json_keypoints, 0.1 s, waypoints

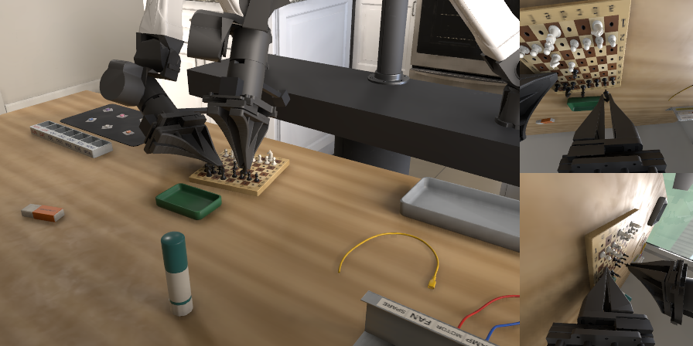R 397 -80 798, 12 85 -51, -14 52 84, 0. L 411 5 827, 47 20 -86, -30 95 5, 10. Camera 917 513 1159, -65 -62 -44, -68 74 -3
{"right": {"points": [382.7, -182.3, 859.8, 398.2, -85.4, 790.0, 395.4, -74.9, 806.8]}, "left": {"points": [354.1, -18.7, 929.6, 406.5, 19.1, 827.4, 415.4, -9.0, 825.9]}}

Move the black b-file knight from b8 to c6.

{"right": {"points": [382.3, -182.4, 860.7, 397.7, -85.8, 790.4, 395.0, -75.2, 807.2]}, "left": {"points": [355.6, -19.7, 936.8, 408.5, 14.0, 834.0, 414.5, -5.0, 832.8]}}
